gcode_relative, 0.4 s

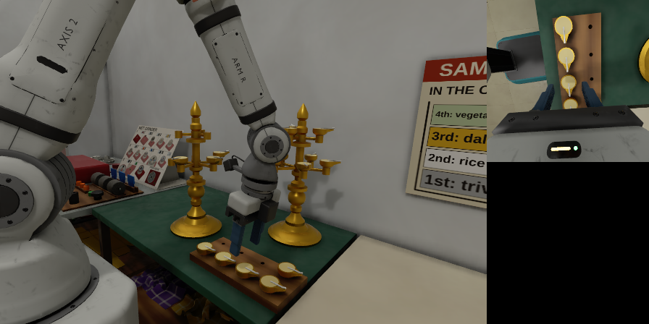R 381 -144 95, 1 20 -98, 100 -7 -1, 54. Camera -26 -438 369, 78 59 -20, 61 -79 3

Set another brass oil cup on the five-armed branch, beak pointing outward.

G91 G1 X0.0 Y-0.1 Z-13.3
